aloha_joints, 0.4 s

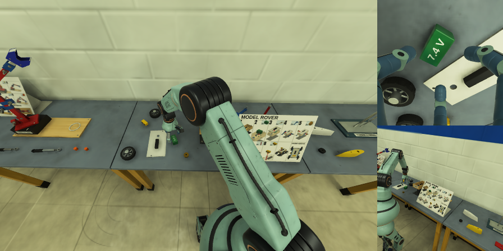R joints -28 51 81 -3 44 -79, 521 279 82, 0 0 -100, -32 95 0, 70, tips 0 -43 147, 37 22 147, -37 22 147. Torso joints 322. Base. Camera 43 204 767, 62 -4 -78, -7 -100 0
[-0.487, 0.897, 1.417, -0.044, 0.767, -1.375, 0.49, 0.000, -0.043, 0.147, 0.037, 0.022, 0.147, -0.037, 0.022, 0.147, 0.322, 0.000, 0.000, 0.000]

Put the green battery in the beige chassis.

[-0.483, 0.971, 1.397, -0.040, 0.720, -1.372, 0.49, 0.000, -0.043, 0.147, 0.037, 0.022, 0.147, -0.037, 0.022, 0.147, 0.322, 0.000, 0.000, 0.000]
